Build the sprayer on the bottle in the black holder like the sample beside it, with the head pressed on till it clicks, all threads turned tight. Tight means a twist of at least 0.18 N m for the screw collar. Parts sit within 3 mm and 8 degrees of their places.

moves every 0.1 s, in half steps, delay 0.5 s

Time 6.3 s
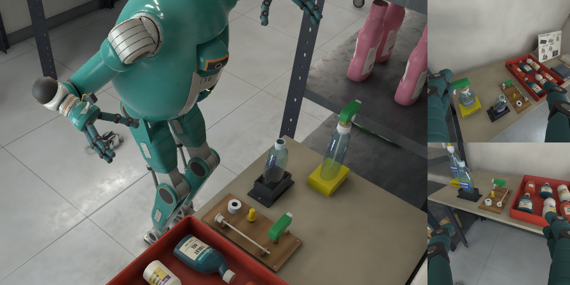C542 R450719486586541469469493405126t500425646i512574647m488574647e400740564 L558649531525543413405495470126t500575645i512426647m488426647e596633633

hold
B499498502
B495493507
B490485514
B485478521
B482472526
B479468530
B478467532
B478467532
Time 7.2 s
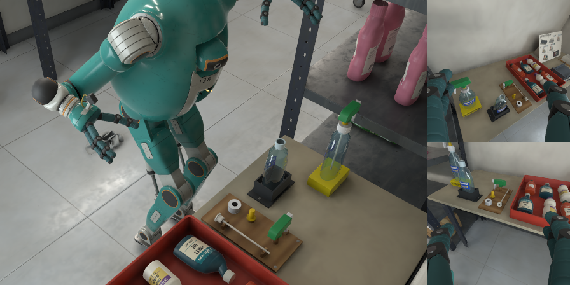C542 R450718485586541470470493405126t500425646i512574647m488574647e399740563 L558649531526543414405495469126t500575645i512426647m488426647e595633633

B479468531
B482471527
B485476523
B489483517
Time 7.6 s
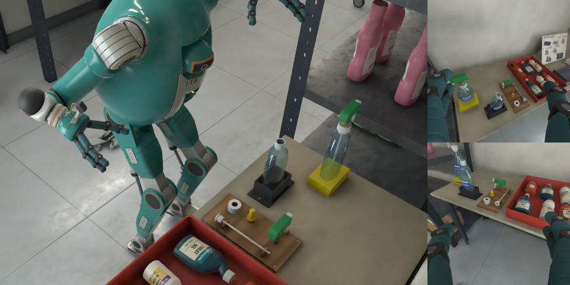C542 R445719477588541477478493403126t500425646i512574647m488574647e389740551 L548649532533543416408495461126t500575645i512426647m488426647e579633637

B493491510
hold
hold
hold
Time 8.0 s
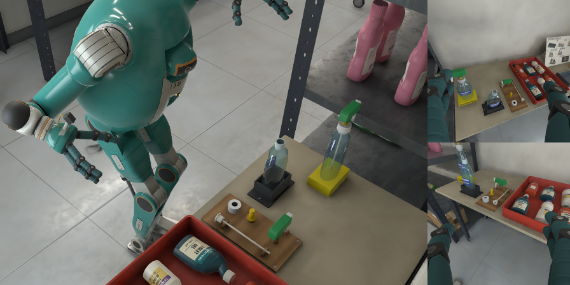C542 R441719468590541485487493401126t500425646i512574647m488574647e379740537 L539649532541543419412496453126t500575645i512426647m488426647e560633639

hold
hold
hold
hold
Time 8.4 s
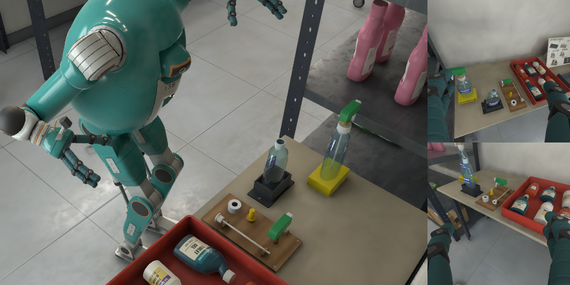C542 R441719466590541487490493401126t500425646i512574647m488574647e375740531 L537649532543543420413496451126t500575645i512426647m488426647e553633640

hold
hold
R502500500504500500500t500502500i500498500m500498500
R506502500508500498500t500511500i500489500m500489500
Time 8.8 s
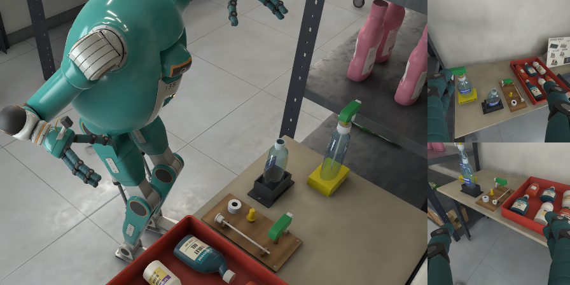C542 R441719466590541487489493401126t500425646i512574647m488574647e375740532 L537649532543543420413495451126t500575645i512426647m488426647e553633640

R512504498512498496500t500512500i500488500m500488500
R518506497518498493500t500510499i500489499m500489499
R524506495528498493500t500507499i500490499m500490499
R530508495536496493500t500506500i500489500m500489500
R536510495542494494500t500506500i500488500m500488500
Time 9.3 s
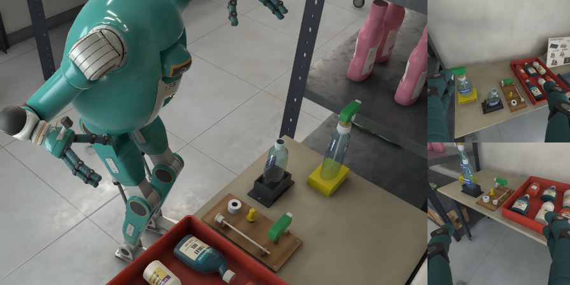C542 R441719466590541488489494401126t500426646i512573647m488573647e375740531 L537649532543543420413495451126t500575645i512426647m488426647e553633640

R542514492548494496500t500506500i500487500m500487500
R548516492554494498500t500507500i500488500m500488500
R554516492558492502500t500508500i500488500m500488500
R558516492562490510500t500509500i500488500m500488500
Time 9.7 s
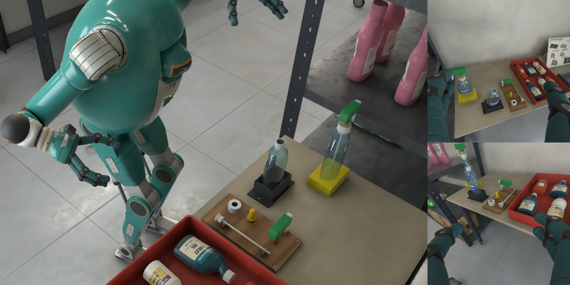C542 R446720466592538496491512401100t500440645i512557646m488557646e375740528 L537649532543543420413495451126t500575645i512426647m488426647e553633640

R560518490565490518500t500509500i500488500m500488500
R560518490563492524500t500509500i500488500m500488500
R560518492561492530500t500509500i500488500m500488500
R560516494557494536500t500512500i500495500m500495500
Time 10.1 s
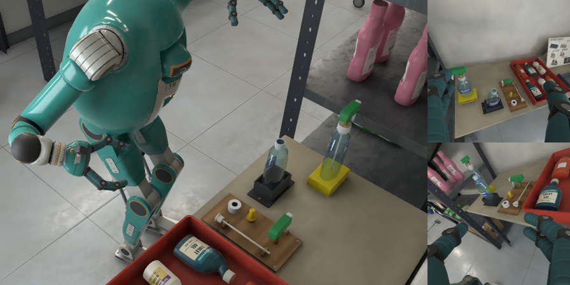C542 R455723465593534515497548412078t500447646i512542647m488542647e376740518 L537649532543543420413495451126t500575645i512426647m488426647e553633640

R560516492551498540500t500512500i500495500m500495500
R558516492546502544500t500512500i500497500m500497500
R556516494542504549500t500505500i500499500m500499500
R554516494538508553500t500508498i500492498m500492498
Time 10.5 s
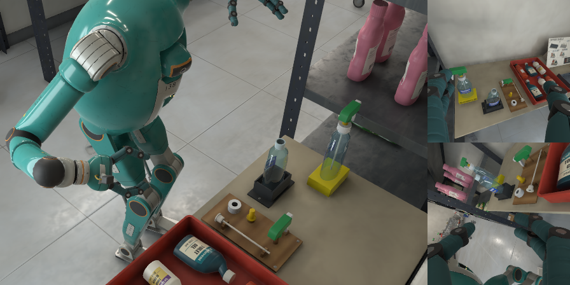C542 R468727463586534538492582444054t500458646i512529647m488529647e378737500 L537649532543543420413495451126t500575645i512426647m488426647e553633640

R554516494532512555500t500503500i500499500m500499500e543452426
R552516496528516557500t500509497i500494498m500494498
R550516496524522559500t500520493i500486495m500486495
R548514496518528559500t500502500i500499500m500499500
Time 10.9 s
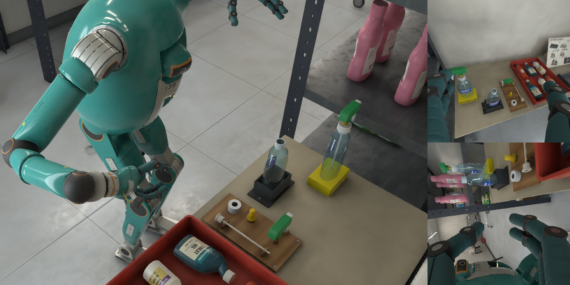C542 R480731462574542553465591477034t500472646i512522647m488522647e383729481 L537649532543543420413495451126t500575645i512426647m488426647e553633640

R548514496514532558500t500495503i500506502m500506502
R546516498510538556500
R544516498506544554500
R542516498502550552500e547446468
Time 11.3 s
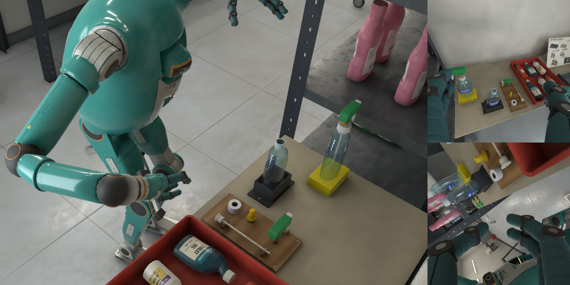C542 R491735461558556559429571503022t500479644i512518645m488518645e392719465 L537649532543543420413495451126t500575645i512426647m488426647e553633640

R540514501500556550500
R538516501498562546500
R534516501496566542500
R532516501493570538500e552482486
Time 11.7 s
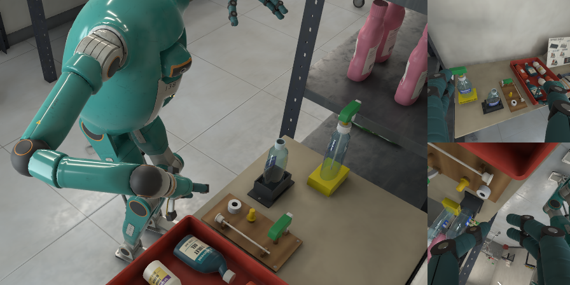C542 R501739460544573552410534529024t500479645i512520646m488520646e402705453 L537649532543543420413495451126t500575645i512426647m488426647e553633640

R530516501491572532500e554504492
R526516503489572526500
R522514503489570520500
R518516503489566514500
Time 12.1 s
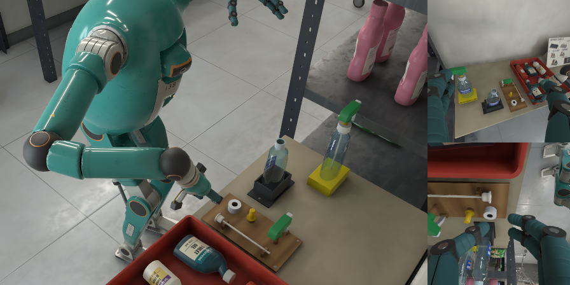C542 R509743459533588534425503565026t500478646i512521646m488521646e414693446 L537649532543543420413495451126t500575645i512426647m488426647e553633640

R514514501488560510500
R510510502490552508500
R508508502492544504500
R506508502494536502500
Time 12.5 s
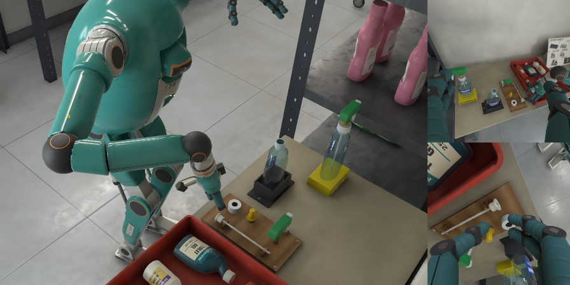C542 R515746459524596511468497595026t500478646i512521646m488521646e425692444 L537649532543543420413495451126t500575645i512426647m488426647e553633640

R502508502494528502500
R500504500496518500500
R500502500498510500500
hold
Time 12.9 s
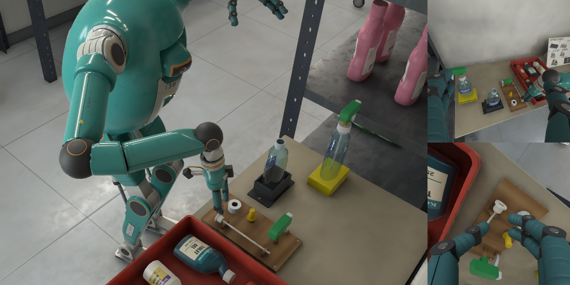C542 R518749459518598494510504599026t500478646i512521646m488521646e434696444 L537649532543543420413495451126t500575645i512426647m488426647e553633640

R500500500500502500500
hold
R500500500
R500502500
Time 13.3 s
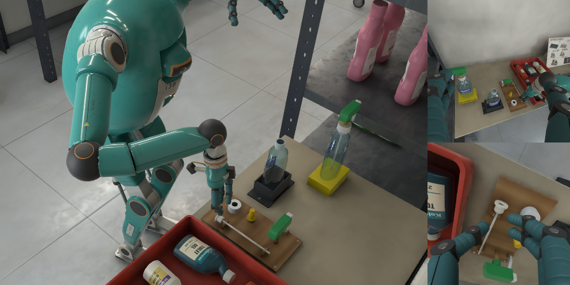C542 R518750459516598487528508596026t500478646i512521646m488521646e437698445 L537649532543543420413495451126t500575645i512426647m488426647e553633640

R500506500
R498514500
R494526500
R492534500
R492536500
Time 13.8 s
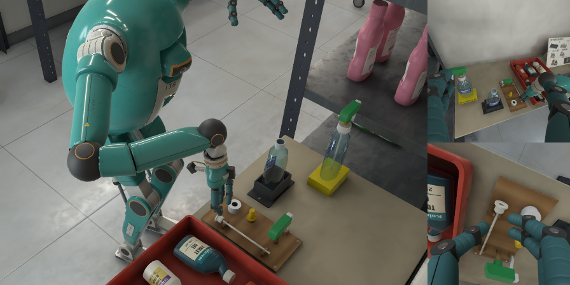C542 R518750459516598487529508595026t500478646i512521646m488521646e438699445 L537649532543543420413495451126t500575645i512426647m488426647e553633640

R494536500
R496530500
R498524500
R500516500
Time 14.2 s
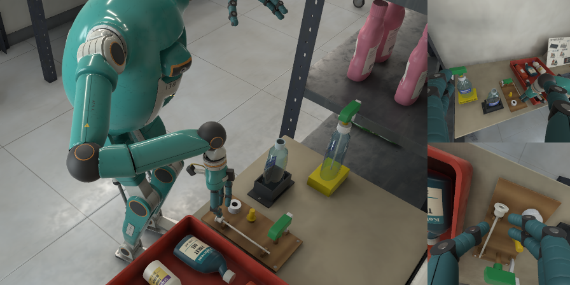C542 R518753459516598487529508595026t500478646i512521646m488521646e437700445 L537649532543543420413495451126t500575645i512426647m488426647e553633640

R500510500
hold
hold
hold
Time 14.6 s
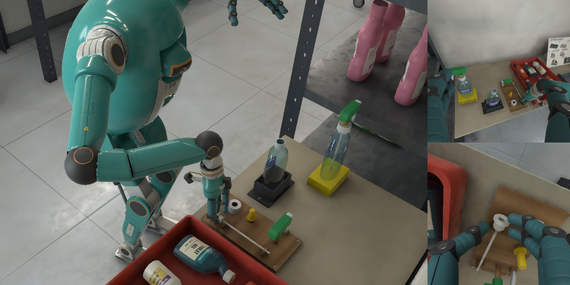C542 R516760459516598487529508595026t500478646i512521646m488521646e435703446 L537649532543543420413495451126t500575645i512426647m488426647e553633640

Rt500505500i500496500m500496500
hold
Rt500505500i500495500m500495500
Rt500505500i500495500m500495500
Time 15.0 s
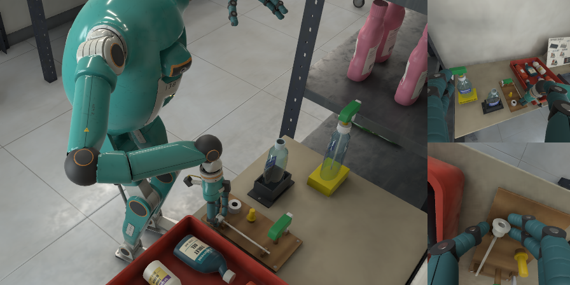C542 R516763459516598487529508595026t500478646i512521646m488521646e435704446 L537649532543543420413495451126t500575645i512426647m488426647e553633640

Rt500505500i500496500m500495500
Rt500501500i500495500m500495500
Ri500495500m500500499
Ri500495500m500500499
Ri500495500
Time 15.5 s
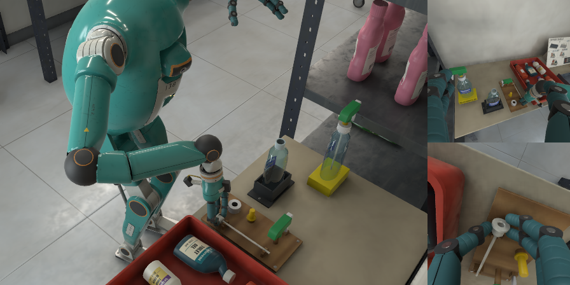C542 R516763459516598487529508595018t500482646i512517646m488518646e435704446 L537649532543543420413495451126t500575645i512426647m488426647e553633640

Ri500495500
Ri500495500
Rt500503499i500499500m500499500
Rt500506498i500499499m500497499
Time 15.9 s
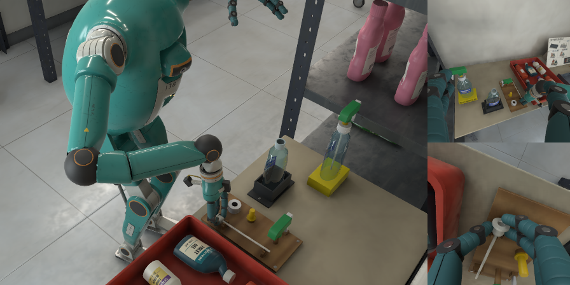C542 R516763459516598487529508595013t500483646i512511647m488515647e435704446 L537649532543543420413495451126t500575645i512426647m488426647e553633640

Rt500504498i500501499
R500498500i500500499m500496499
R500492500
R498478502t500502500i500499500
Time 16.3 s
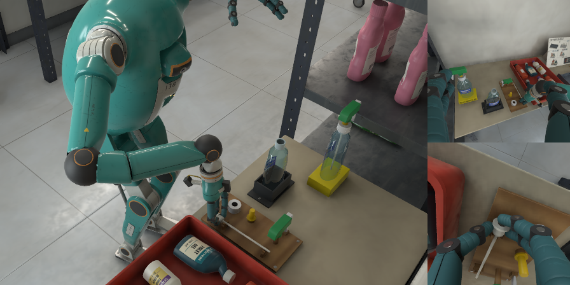C542 R516763459516598487529508595010t500484646i512506647m488516646e435704446 L537649532543543420413495451126t500575645i512426647m488426647e553633640

R494462506
R490440510498498498500
R486420512496492498500
R488410512494480496500t500504499m500496499
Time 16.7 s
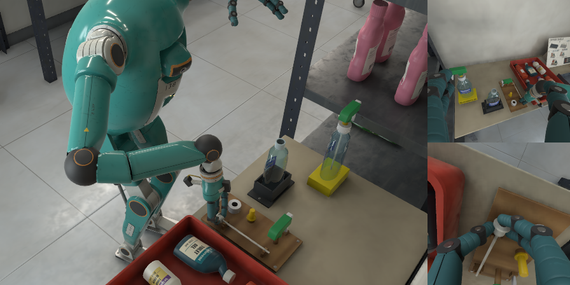C542 R516763459516598487529508595008t500486645i512506646m488516647e435704446 L537649532543543420413495451126t500575645i512426647m488426647e553633640

R492406508490466494500
R498408506484450491500t500505498i500498499m500495498
R506410502480436487500m500494498
R510414502473428485500t500505498i500497499m500493498
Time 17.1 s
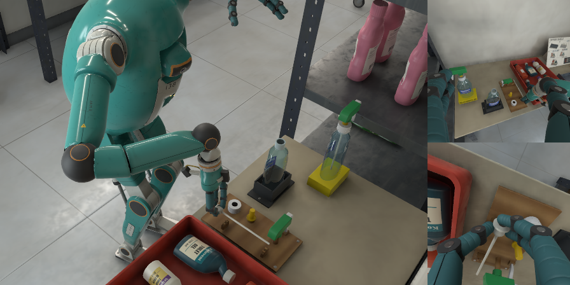C542 R515755460517598486529509595008t500485646i512506646m488516647e434700445 L537649532543543420413495451126t500575645i512426647m488426647e553633640

R512418504469428485500t500505498
R514422505466428487500t500506498
R516426507462428487500e464434511 Le500500502
R516428509459430485500e461436515
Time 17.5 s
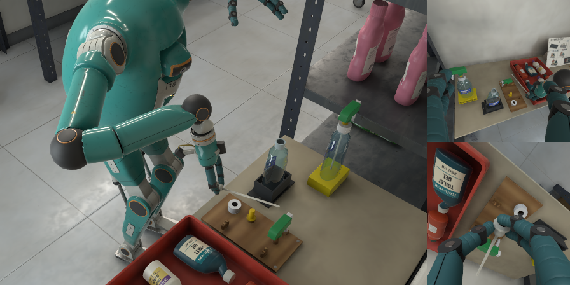C542 R514732462527595483499518598007t500486645i512506646m488516647e430688443 L537649532543543420413495451126t500575645i512426647m488426647e553633640

R518432511457432486500m500493497e467442517
R520438513454434488500e476464513
R522436513449436486500e484496505
R523448517449440486500e494518498
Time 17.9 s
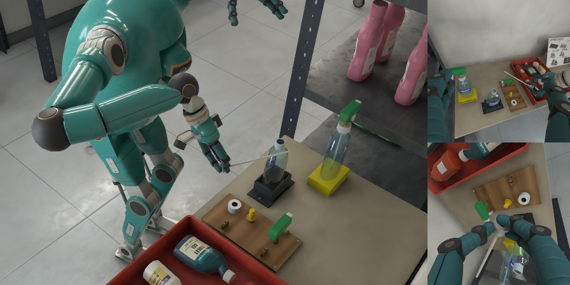C542 R517714463546587482453542578007t500487645i512505646m488516647e423674444 L537649532543543420413495451126t500575645i512426647m488426647e553633640

R525446519447442486500
R527450521443442486500
R529454523441444486500
R529456523439448484500
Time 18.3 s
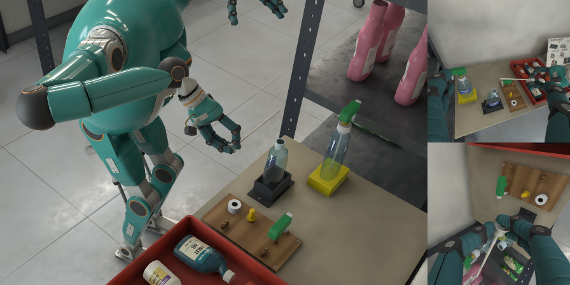C542 R522700465564575482430566528006t500487645i512505646m488515646e416662447 L537649532543543420413495451126t500575645i512426647m488426647e553633640

R531462525437450484500
R533466529437452484500e497446514
R533466531435454482500e495410532
R535470531433456480500e504402542
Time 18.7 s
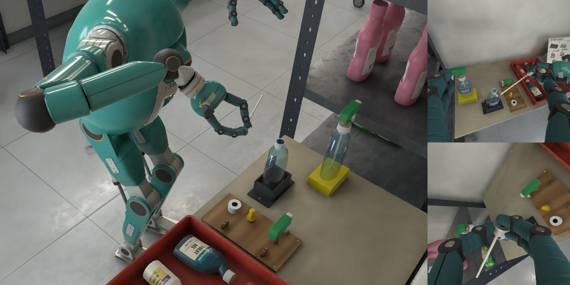C542 R528688470578562486438572469006t500487645i512505646m488515646e415664447 L537649532543543420413495451126t500575645i512426647m488426647e553633640

R537478535433458482500e519420537
R537482539431460480500e531448523
R539486539431462478500e538472511
R535490533441468480500e536488503
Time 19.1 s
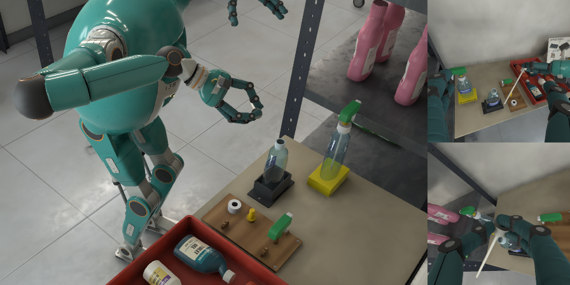C542 R535679475588547492466550421006t500487645i512505646m488515646e415656449 L537649532543543420413495451126t500575645i512426647m488426647e553633640

R525496523457478486500e530504497
R519494517468486487500e522514491
R517494515472488489500e517526483
R514496513476488491500e515534481
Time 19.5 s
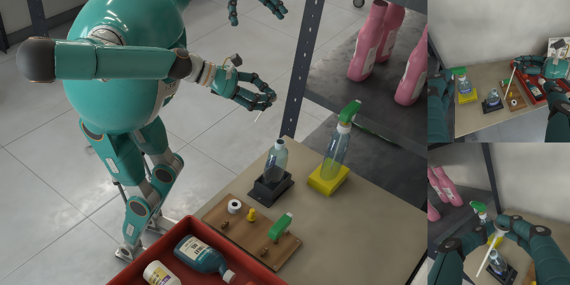C542 R543674483595532500498505400006t500487645i512505646m488515646e419639457 L537649532543543420413495451126t500575645i512426647m488426647e553633640

R510496510480490493500e509532484
R506500506488494496500e506520490
hold
R500498500
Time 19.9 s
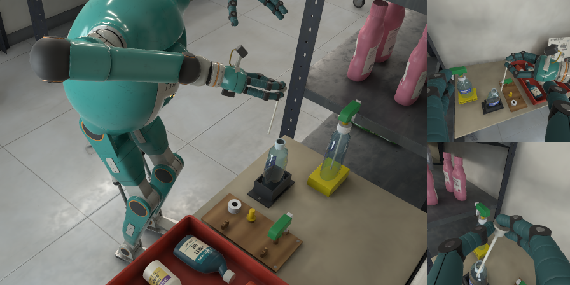C542 R548673489597523507513473405006t500487645i512505646m488515646e425638456 L537649532543543420413495451126t500575645i512426647m488426647e553633640

hold
hold
R502502500500496500500
R504502502500492500500e502514494
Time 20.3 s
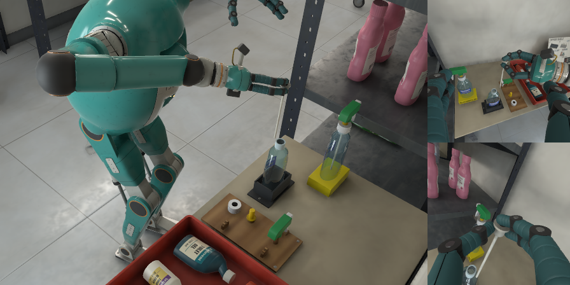C542 R551673491597520510517461410006t500487645i512505646m488515646e428644453 L537649532543543420413495451126t500575645i512426647m488426647e553633640

R506502504502482500500e498526488
R508504504502474498500
R510506504500470498500
R512504504500470498500
R512504506502470498500
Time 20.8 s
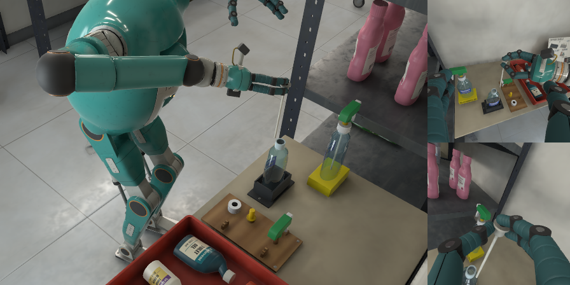C542 R551672491597520510518461410006t500487645i512505646m488515646e428644453 L537649532543543420413495451126t500575645i512426647m488426647e553633640

R512504506502472500500
R508502506500478500500
R506500504500484498500e512496504
R502502502
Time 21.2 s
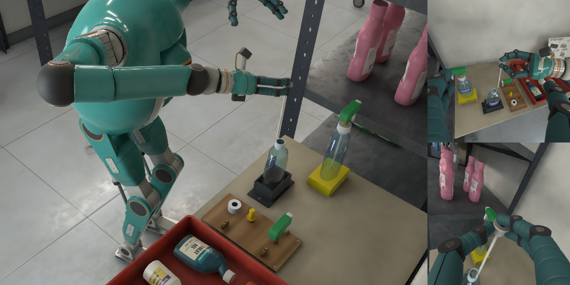C542 R552673492594519527533461414006t500487645i512505646m488515646e428649451 L537649532543543420413495451126t500575645i512426647m488426647e553633640

hold
hold
hold
R500504498500500502500
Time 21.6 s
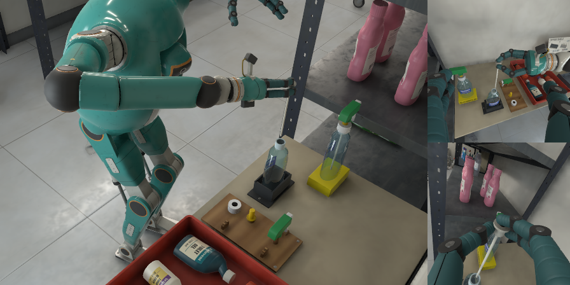C542 R555674494587519546549461422006t500487645i512505646m488515646e432651450 L537649532543543420413495451126t500575645i512426647m488426647e553633640

R502510498
R502520500
R500532498e506510496
R500540498e506510496
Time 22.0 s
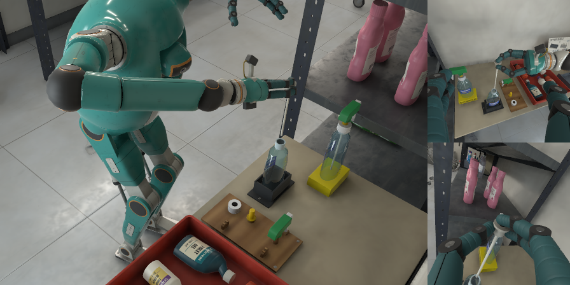C542 R555674494586518549552461424006t500487645i512505646m488515646e433651450 L537649532543543420413495451126t500575645i512426647m488426647e553633640

R500546500e510510498
R500556500
R500560500
R500568500
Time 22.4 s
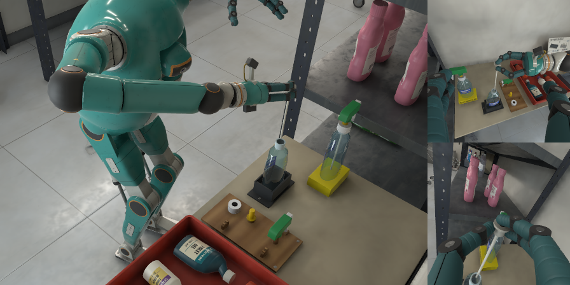C542 R555677494585519549552462424006t500487645i512505646m488515646e433652450 L537649532543543420413495451126t500575645i512426647m488426647e553633640

R502570498
R502570500
R500568500
R500566500
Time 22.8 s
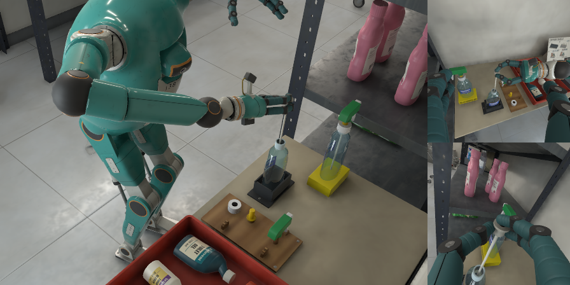C542 R555688494585519549552462424006t500487645i512505646m488515646e435654450 L537649532543543420413495451126t500575645i512426647m488426647e553633640

R500562500
R500546500
R500530500
R500514500
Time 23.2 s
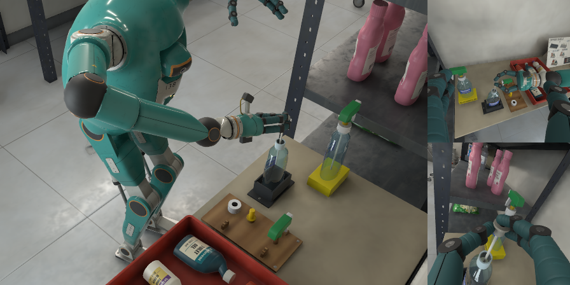C542 R555702494585519549552462424006t500487645i512505646m488515646e441655450 L537649532543543420413495451126t500575645i512426647m488426647e553633640

hold
hold
R500500500
R500504502
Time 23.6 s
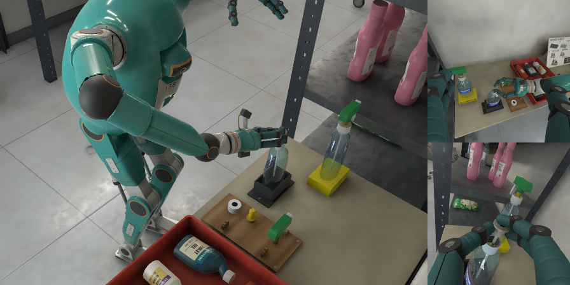C542 R555715494585519549552462424006t500487645i512505646m488515646e448657451 L537649532543543420413495451126t500575645i512426647m488426647e553633640

R500508504
R500510504
R500512502
R500512500
R500512500
R500510500
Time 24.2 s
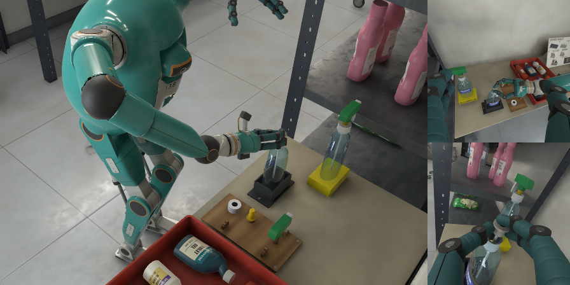C542 R555716494585519549552462424006t500487645i512505646m488515646e450657452 L537649532543543420413495451126t500575645i512426647m488426647e553633640

R500510500
R500508500t500505499i500497499m500493498
R500500500m500493498
hold
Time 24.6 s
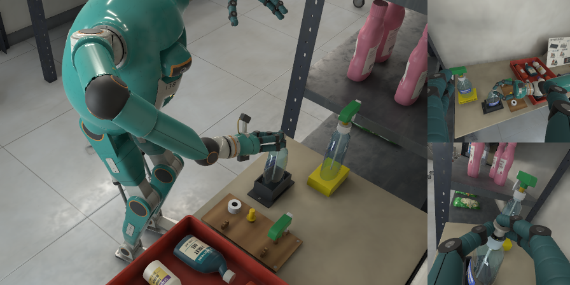C542 R555719494585519549552462424006t500487645i512505646m488515646e452657452 L537649532543543420413495451126t500575645i512426647m488426647e553633640

Rt500505498m500492498
hold
Rt500506498
hold
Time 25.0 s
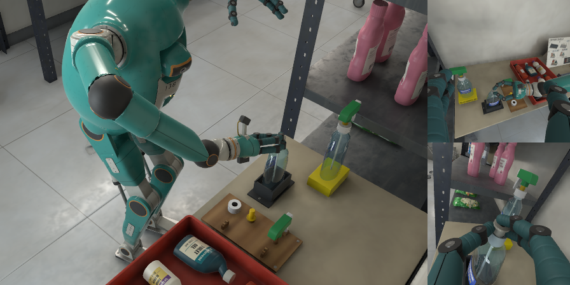C542 R555720494585518549552462424006t500487645i512505646m488516646e453658453 L537649532543543420413495451126t500575645i512426647m488426647e553633640

Rt500505498
Rt500502499i500499499m500497499e506496504
R500504500t500499500i500501500m500501500
Rt500498500i500502500m500502500e510494506
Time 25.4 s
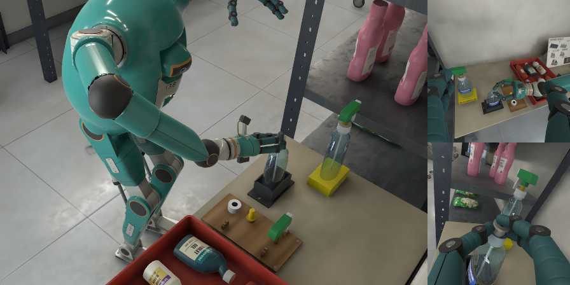C542 R555720494585519549552462424006t500487646i512504646m488515647e453657453 L537649532543543420413495451126t500575645i512426647m488426647e553633640

R500506500t500497500i500503500m500503500
Rt500496500i500504500m500503500
R500506498t500491500i500515501m500509500
R496502496t500491499i500517501m500511499e502494502
R492498494m500511499e502488504
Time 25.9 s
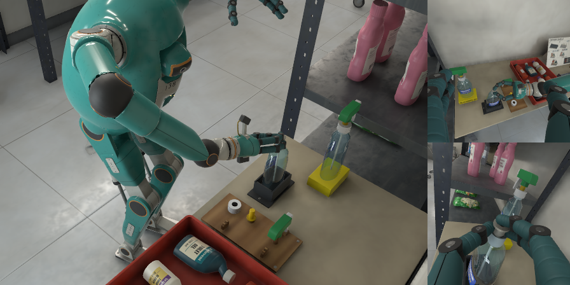C542 R555720494585519549552462424007t500486646i512504645m488516647e454657453 L537649532543543420413495451126t500575645i512426647m488426647e553633640

R484488493m500503499e492482502
R476482487t500499500m500496500e476482497
R475484485i500502500e472486495
R482490489
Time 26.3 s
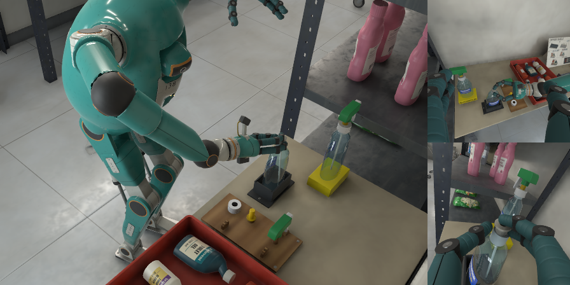C542 R555721494585519549552462424018t500481646i512510646m488522647e455656453 L537649532543543420413495451126t500575645i512426647m488426647e553633640

R492494494
R498500500500500500500m500499500
hold
hold
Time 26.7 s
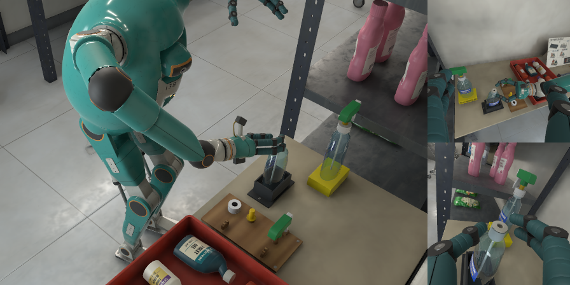C542 R551719492585519549552462424035t500474645i512523646m488529646e452653454 L537649532543543420413495451126t500575645i512426647m488426647e553633640

hold
hold
hold
hold
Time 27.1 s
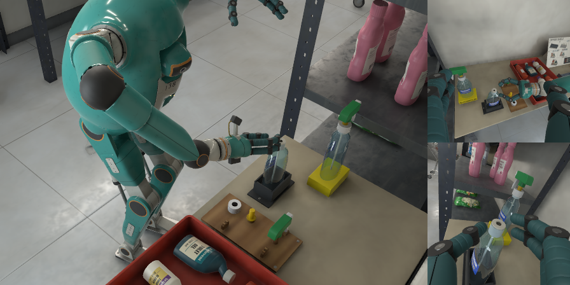C542 R549718491585519549552462424033t500474645i512525646m488525646e449652453 L537649532543543420413495451126t500575645i512426647m488426647e553633640

hold
R498500498
R498500492498502502500
R497500482496504502500
